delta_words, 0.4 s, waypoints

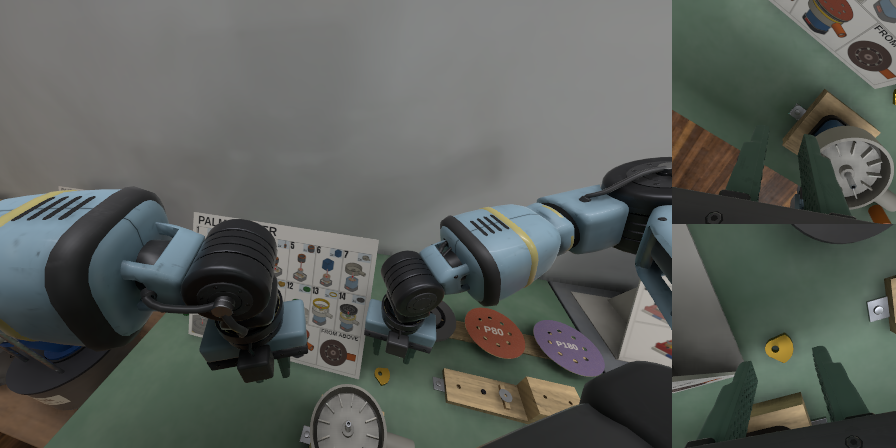R 110 481 227, 1 100 0, 96 -1 -30, 47. L -92 371 151, 0 100 -1, 98 0 17, 26. Base. Head -16 36. Camera 565, 0 59 80, 100 0 0

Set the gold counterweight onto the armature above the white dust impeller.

R left 13 down 30 near 12 cw 2 L left 98 up 1 away 43 tipaway 0
